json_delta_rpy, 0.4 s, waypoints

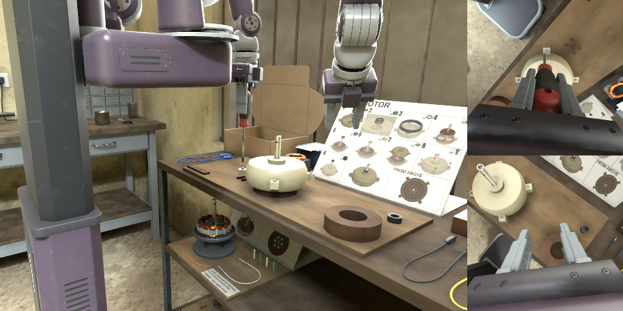R 386 -242 248, 44 39 -81, 74 -67 7, 46. L 354 63 246, -3 -1 -100, 84 55 -3, 31. Base. Camera -242 -705 352, 57 78 -24, 81 -59 1

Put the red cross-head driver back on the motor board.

{"right": {"position": {"x": -3.8, "y": 79.4, "z": 41.6}, "rotation": {"roll": -1.7, "pitch": -1.8, "yaw": 33.1}}, "left": {"position": {"x": 1.9, "y": -24.0, "z": 20.2}, "rotation": {"roll": 0.0, "pitch": 12.6, "yaw": 42.9}, "grip": 0.24}, "base": {"forward": 0.1, "left": 0.1, "turn_left": 0.0}}
